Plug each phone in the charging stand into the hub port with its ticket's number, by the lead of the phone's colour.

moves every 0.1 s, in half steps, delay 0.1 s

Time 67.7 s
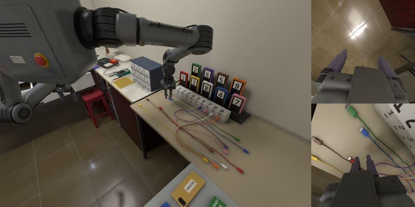C539 R507657456500600500600500503022e537548400 L329656457500600500599500483094e330607367

R428502531500464500500
R425502530500464500500
R426502532500464500500e471516558
R429502530500464500500e468512560
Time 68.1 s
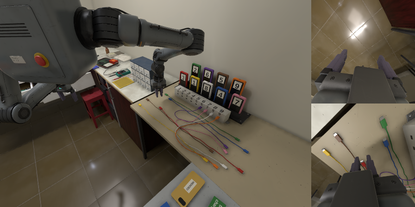C539 R491658463500600500595500530022e533553412 L329656457500600500599500483094e330607367

R433510528500466500500
R438516525500468500500
R448520519500472500500
R462520515500478500500
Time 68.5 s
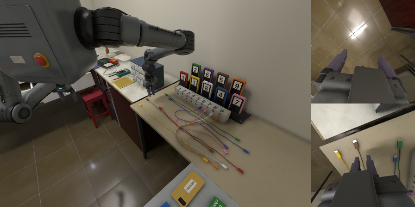C539 R477660470500600500584500554022e525556424 L329656457500600500599500483094e330607367

R476516510500486500500
R483508507500492500500
R493504504500496500500
hold
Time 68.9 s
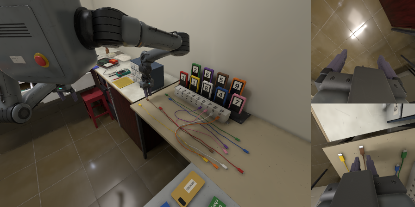C539 R472663472500600500578500562022e521559429 L329656457500600500599500483094e330607367

R500500500
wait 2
R500506500
R500516500
R497528499
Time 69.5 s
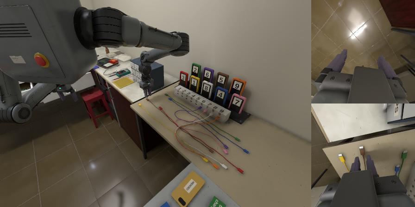C539 R472664472500600500578500562022e521559429 L329656457500600500599500483094e331607367

R497536499498502501500
R497536499
R498532501
R500524500
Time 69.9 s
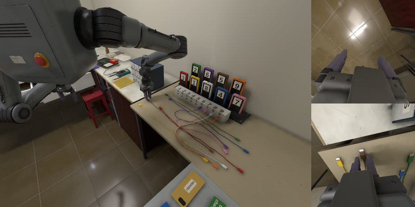C539 R471671472500600499579501561022e518563430 L329656457500600500599500483094e330607367

R500514500
hold
hold
hold
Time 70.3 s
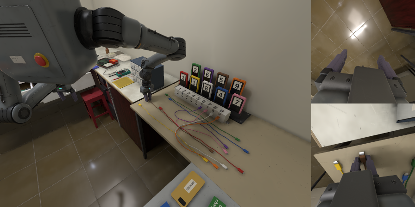C539 R471674472500600499579500561022e517565430 L329656457500600500599500483094e330607367

R500500500500500500478
hold
hold
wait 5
R504492500500504500500
